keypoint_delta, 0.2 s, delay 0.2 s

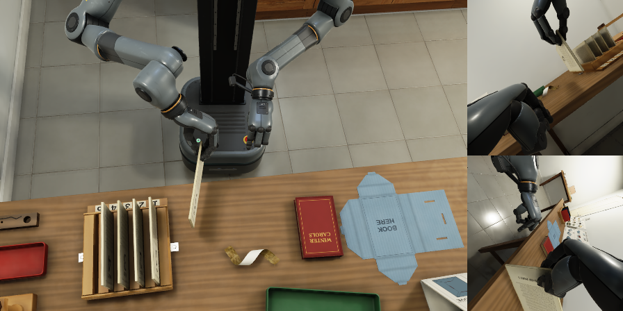R -33 936 438, 1 86 -51, 100 4 8, 0, tips 17 37 123, 24 55 125, 6 52 125, -13 49 121. L 108 1072 521, -8 86 -51, -3 51 86, 0, tips 23 -43 81, 23 -46 124, 6 -44 75, -13 -40 67. Base. Camera 1975, 5 91 41, 100 -5 0

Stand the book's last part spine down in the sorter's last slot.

R479453501508495490508495493t505534482i498479490m500488493r501495498 L500500500t500499499i500499500m500500500r500500500 B500500500
